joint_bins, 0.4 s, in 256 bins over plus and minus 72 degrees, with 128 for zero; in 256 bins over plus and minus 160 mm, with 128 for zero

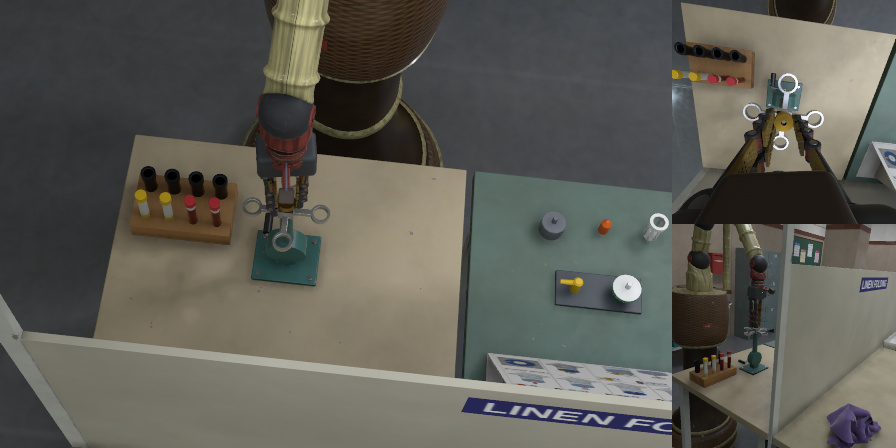R joints -14 17 36 90 0 36 163, 569 139 249, 0 0 -100, -51 86 0, 28. Torso joints 411. Camera 1308 532 1908, -40 -16 -90, -45 89 4

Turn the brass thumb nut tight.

128 128 128 128 128 128 127 74 128
